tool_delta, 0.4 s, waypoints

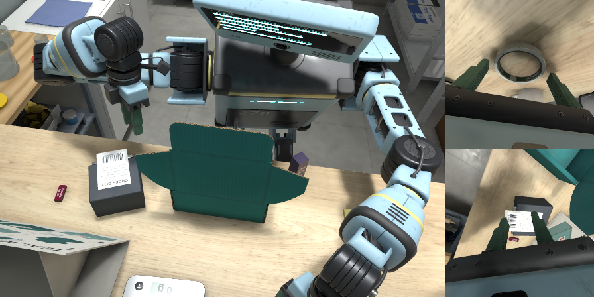R -196 584 573, -1 99 -14, 59 -11 -80, 40. L 156 736 165, -28 94 -20, 57 0 -82, 105. Base. Camera 765, 2 76 65, 100 -3 0

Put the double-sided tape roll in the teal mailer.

R500500500 L500500510500500500500
